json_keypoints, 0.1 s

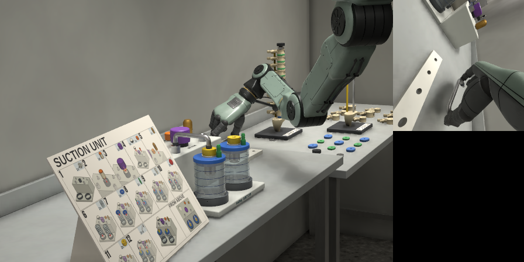R 591 -451 57, 43 -16 -89, 43 90 5, 71, tips 19 -3 148, 19 120 150, 8 54 76, -13 51 68. Base. Camera -106 1564 568, 35 -91 -22, -93 -35 -4
{"arm": {"points": [539.3, -432.4, 163.2, 572.0, -492.6, 54.6, 610.9, -410.2, 59.0], "thumb": [19.0, -3.3, 148.4], "index": [19.1, 120.0, 149.5], "middle": [7.9, 53.8, 75.8], "ring": [-13.4, 51.3, 67.8]}, "base": [0.0, 0.0, 0.000]}

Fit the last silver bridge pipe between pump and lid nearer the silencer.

{"arm": {"points": [549.9, -419.0, 177.6, 572.4, -467.3, 63.6, 612.2, -402.7, 69.5], "thumb": [18.6, 14.6, 149.6], "index": [19.8, 103.4, 152.9], "middle": [7.9, 53.3, 76.6], "ring": [-13.3, 50.5, 68.3]}, "base": [0.1, 0.0, 0.000]}
